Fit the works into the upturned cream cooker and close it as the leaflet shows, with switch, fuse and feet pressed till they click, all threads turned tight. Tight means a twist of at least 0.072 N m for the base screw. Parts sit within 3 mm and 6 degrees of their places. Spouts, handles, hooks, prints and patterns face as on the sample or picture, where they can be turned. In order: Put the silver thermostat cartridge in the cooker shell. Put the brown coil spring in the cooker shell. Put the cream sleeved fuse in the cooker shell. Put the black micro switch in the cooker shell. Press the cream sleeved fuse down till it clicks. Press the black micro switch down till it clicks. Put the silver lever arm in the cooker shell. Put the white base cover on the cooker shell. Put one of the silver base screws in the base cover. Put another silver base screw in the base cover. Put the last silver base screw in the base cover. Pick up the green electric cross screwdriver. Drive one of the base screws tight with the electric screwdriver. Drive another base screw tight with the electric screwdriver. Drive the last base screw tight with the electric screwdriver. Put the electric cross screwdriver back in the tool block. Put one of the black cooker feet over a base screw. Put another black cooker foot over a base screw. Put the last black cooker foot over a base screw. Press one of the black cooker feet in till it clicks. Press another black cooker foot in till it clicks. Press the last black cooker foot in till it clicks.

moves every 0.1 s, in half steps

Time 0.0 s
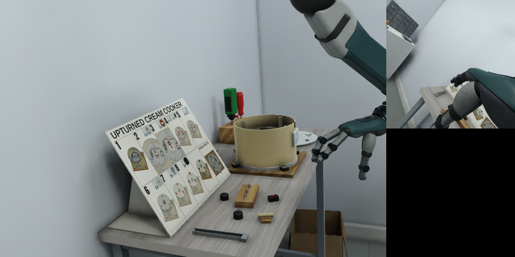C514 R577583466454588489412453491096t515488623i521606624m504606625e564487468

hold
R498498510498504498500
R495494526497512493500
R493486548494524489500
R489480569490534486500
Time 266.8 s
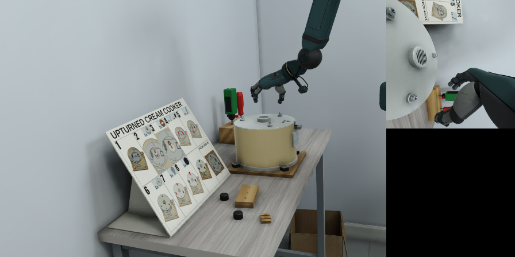C514 R563570616501579561404484522069t515506624i524590625m507591625e619453550

R450470592477516502500i500496500m500495500
R448470592479516502500t500506500i500499500m500498500
R448470592480516500500t500501500i500498500m500497500
R450472592480516500500
R450472594479516502500
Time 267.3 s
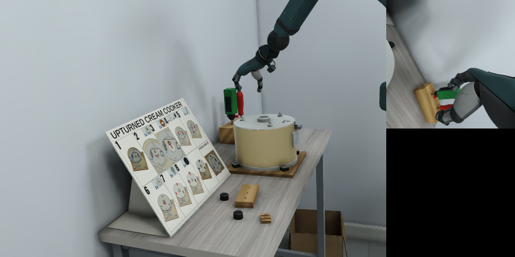C514 R550563641509590543409490539062t516509624i524586625m507586625e616460558

R450470594479518502500
R451470590482516501500
R451472587484516501500
R459478576486514501500
R469484559489510502500
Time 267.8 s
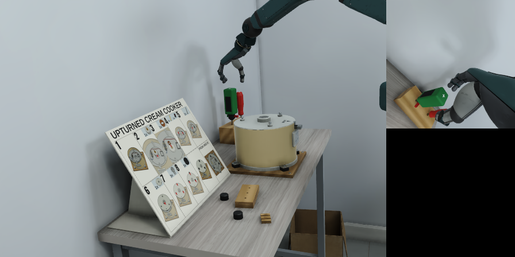C514 R538556662514596525415498553062t515509624i524586625m506586625e608479571

R481498539496506501500
R490512521498504502500
R495512507
hold
hold
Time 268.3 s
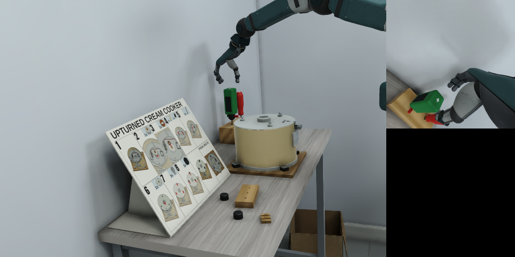C514 R534557669514597520418500557062t515509624i524586625m506586625e605489576

hold
R500516500
R500532498
R500540498
R500538498
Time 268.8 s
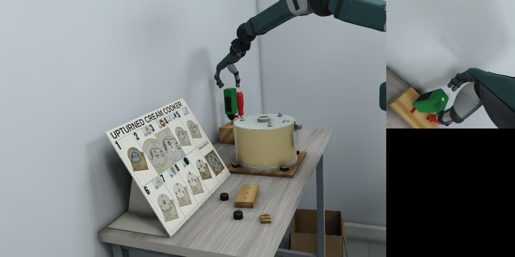C514 R534563669514597520418500557062t515509624i524586625m506586625e605490576

R500536500
R500534500
R500530500
R500524498
R500514498
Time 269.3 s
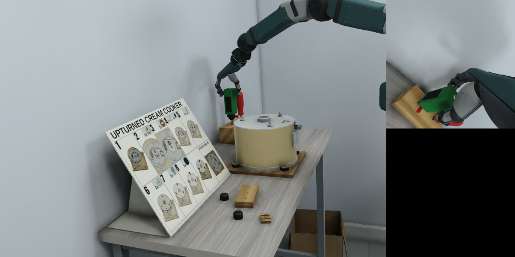C514 R534572669514597520418500557062t515509624i524586625m506586625e604494577

R500506500
hold
hold
Rt500505500i500495500m500495500
hold
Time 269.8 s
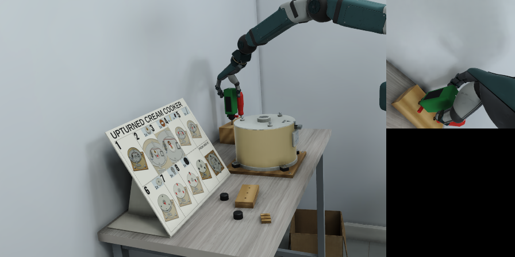C514 R534573669514597520418500557061t515509624i524585625m506585625e604494577

Ri500495500m500495500
Rt500504500i500495500m500495500
Rt500504500i500495500m500495500
Rt500504500i500495500m500495500
Rt500504500i500495500m500495500
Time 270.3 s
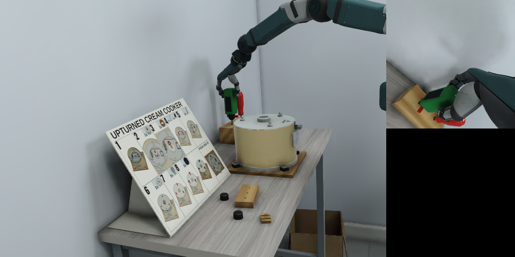C514 R534572669514597520418500557044t516517624i523576626m506576625e604494577

Rt500504500i500495500m500495500
Rt500504500i500495500m500495500
Rt499500500i500499500m500499500
Rt501516497i499492498m500493498
Rt503533490i498485496m499486495
R500496500t504544482i498479493m499480491
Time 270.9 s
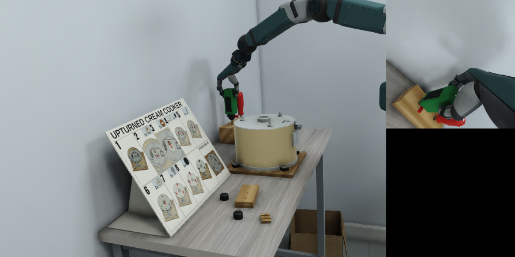C514 R534573669514597520418500557036t516521624i523572625m506572625e604494577

R500484500t504542483i498479493m499480492
R500466500t504543482i498476492m499478491
R500452500i498476493
R500444498
R500442498
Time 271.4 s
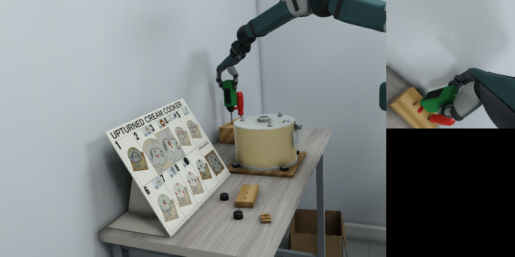C514 R534562669514597520418500557036t516521624i524571625m506572625e605491576

R500444498
R500444498
R500448490
R502458470500498500500
R504468448500496500500
